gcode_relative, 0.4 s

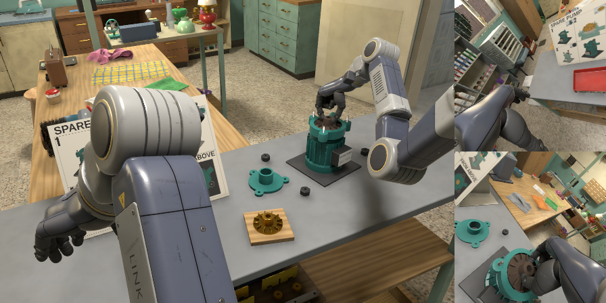R 432 -546 173, -1 0 -100, 97 -25 0, 11, tips 16 29 124, 15 65 125, 6 43 71, -10 40 63, -21 39 58. L 513 239 329, 0 0 -100, -100 -3 0, 96, tips 15 12 123, 21 -106 124, 4 -106 125, -13 -107 122, -28 -104 102. Base. Camera 224 432 667, 42 -73 -53, -88 -47 -4

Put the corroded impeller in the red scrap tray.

T1 G91 G1 X10.4 Y25.3 Z44.6 A0.0 B0.0 C1.0 S0.0
T1 M100 (thumb) 0.3 2.9 -0.6
T1 M100 (index) -0.4 -2.5 -0.2
T1 M100 (middle) 0.1 0.2 -5.0
T1 M100 (ring) 0.1 -0.1 -5.0
T1 M100 (little) 0.2 0.1 -3.6
T2 G91 G1 X-0.1 Y-0.4 Z0.1
